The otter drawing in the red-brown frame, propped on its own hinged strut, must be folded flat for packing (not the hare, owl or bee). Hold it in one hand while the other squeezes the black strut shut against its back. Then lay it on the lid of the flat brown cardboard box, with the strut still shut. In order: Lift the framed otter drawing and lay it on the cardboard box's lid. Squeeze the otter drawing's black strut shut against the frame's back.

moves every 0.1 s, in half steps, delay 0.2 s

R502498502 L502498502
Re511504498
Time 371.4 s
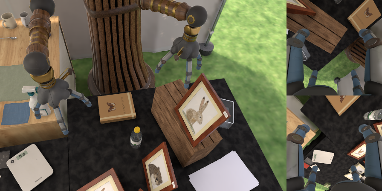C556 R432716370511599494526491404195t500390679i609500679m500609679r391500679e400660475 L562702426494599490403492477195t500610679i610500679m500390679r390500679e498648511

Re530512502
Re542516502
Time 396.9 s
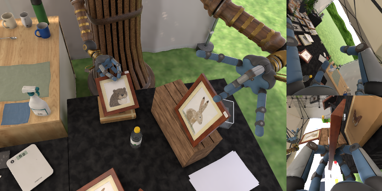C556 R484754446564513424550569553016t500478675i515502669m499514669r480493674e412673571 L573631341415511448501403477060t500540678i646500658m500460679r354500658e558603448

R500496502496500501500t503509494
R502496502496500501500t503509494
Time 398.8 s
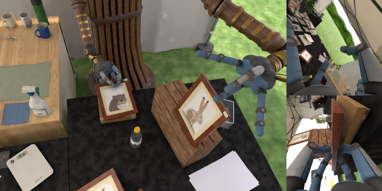C556 R483770445561523425544569557016t500479675i516501671m502514669r482496673e415678566 L573631341415511448501403477060t500540678i646500658m500460679r354500658e558603448

R498516500505500505500t503508495i480484484
Rt503508496m487478482r512520493
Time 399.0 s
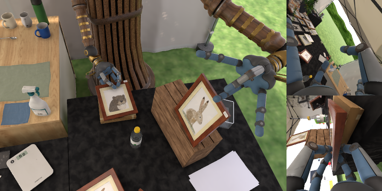C556 R482773446561525425543569558016t500479674i516501671m503515670r482496672e415679565 L573631341415511448501403477060t500540678i646500658m500460679r354500658e558603448

Rt503508496
Rt503508496i479484483
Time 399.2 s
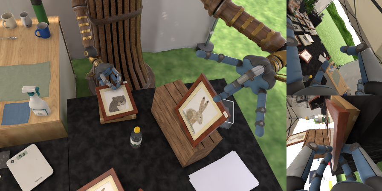C556 R482775445561526425543569559016t500479674i517501672m503515670r482496672e416679564 L573631341415511448501403477060t500540678i646500658m500460679r354500658e559603448

Rt503508496
Rt501504498i488494492m496488492r507509497
R502500502t500501500i499500500m500499500r501500500
R502500502t500499500i501500500m500501500r499500500
Rt500498500i501499499m499501499r498500500
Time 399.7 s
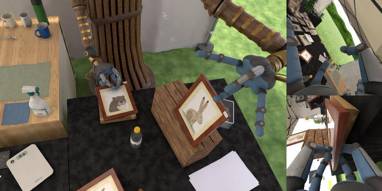C556 R482775445561526425543569559017t500479674i517501672m504515670r482496672e416679564 L573631341415511448501403477060t500540678i646500658m500460679r354500658e559603448

Rt500497500i501498499m499501499r497501500
R500498502502500500500t500497500i502498499m498502499r496500500
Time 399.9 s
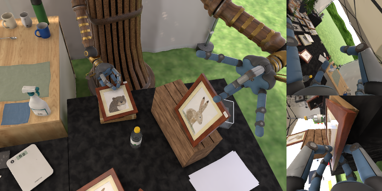C556 R482775445561527425542568559019t500479674i519503673m505517671r482495672e415679564 L573631341415511448501403477060t500540678i646500658m500460679r354500658e559603448

Rt500488502i514497503m497515504r486502503
Rt500484503i523497505m495525507r481503505
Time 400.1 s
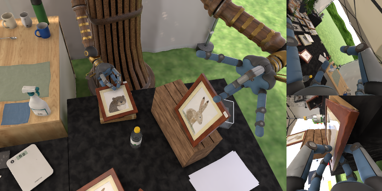C556 R482776445560528425542568560021t500477674i520503672m505518671r480495672e415679564 L573631341415511448501403477060t500540678i646500658m500460679r354500658e558603448

Rt500486503i526496505m495528507r483503505
Rt500491503i515499504m497517505r489502504
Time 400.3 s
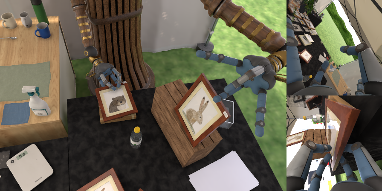C556 R482776446561528426542568560030t500472675i524502673m504522672r476496673e415679564 L573631341415511448501403477060t500540678i646500658m500460679r354500658e558603448

Ri504500502m500504502r494501502
Rt500498501i498501501r497501501
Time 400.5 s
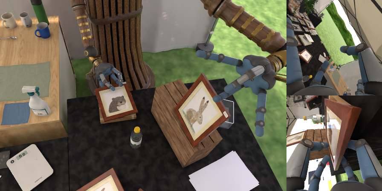C556 R482775445561528426542568560060t500461677i541499677m500540677r463498676e414679564 L573631341415511448501403477060t500540678i646500658m500460679r354500658e558603448

Rt500499500i497501500m501497500
R499498504
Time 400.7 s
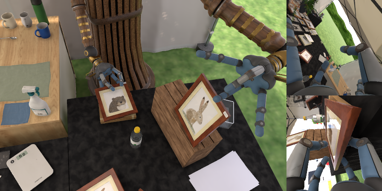C556 R482775445560528426542568560070t500457679i546499679m499547679r458499678e414679564 L573631341415511448501403477060t500540678i646500658m500460679r354500658e558603448

R496498509m500499500r499500500
R492498519
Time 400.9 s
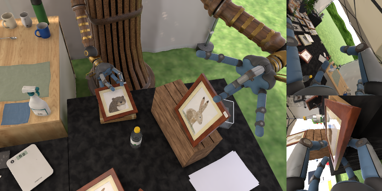C556 R482775445560529426542568560068t500457679i545500679m500545679r457500678e414679564 L573631341415511448501403477060t500540678i646500658m500460679r354500658e558603448

R486498532
R479496549
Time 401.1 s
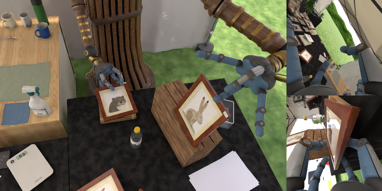C556 R482775446560529426542568560068t500456679i544500679m500544679r457500678e414678565 L573631341415511448501403477060t500540678i646500658m500460679r354500658e558603448

R473494560
R470492564
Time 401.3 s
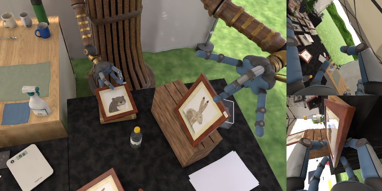C556 R480775449560529426542568560068t500456679i544500679m500544679r457500679e414677567 L573631341415511448501403477060t500540678i646500658m500460679r354500658e558603448

R470480564
R471458560
